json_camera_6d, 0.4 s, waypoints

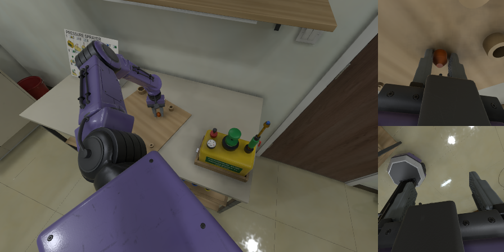R 652 365 94, 0 56 83, 67 62 -42, 94. L -181 -72 920, 1 67 74, 100 -6 3, 30. Base. Head 48 56. Camera 747, 0 -56 -83
{"right": {"position": [0.652, 0.365, 0.094], "rotation": [0.744, -0.554, 0.374, 0.669, 0.616, -0.417], "gripper": 0.094}, "left": {"position": [-0.181, -0.072, 0.920], "rotation": [-0.064, -0.741, 0.668, 0.998, -0.056, 0.033], "gripper": 0.030}, "base": [0.000, 0.000, 0.000], "head": [0.839, 0.977]}

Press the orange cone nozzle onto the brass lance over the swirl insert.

{"right": {"position": [0.652, 0.365, 0.094], "rotation": [0.744, -0.554, 0.374, 0.669, 0.616, -0.417], "gripper": 0.094}, "left": {"position": [-0.179, -0.079, 0.910], "rotation": [-0.055, -0.741, 0.669, 0.998, -0.049, 0.028], "gripper": 0.017}, "base": [0.000, 0.000, 0.000], "head": [0.839, 0.977]}
